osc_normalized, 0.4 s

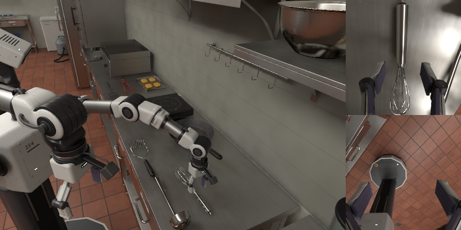R 563 -248 413, 0 0 -100, 0 -100 0, 96. L 731 185 73, 0 0 -100, -65 -76 0, 56. Camera 884 -519 851, -31 81 -51, 93 36 1

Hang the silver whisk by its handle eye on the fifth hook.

[0.002, 0.000, -0.001, 0.000, 0.000, 0.000, -1.00, 0.084, -0.046, -0.239, 0.007, 0.004, 0.000, -0.16]
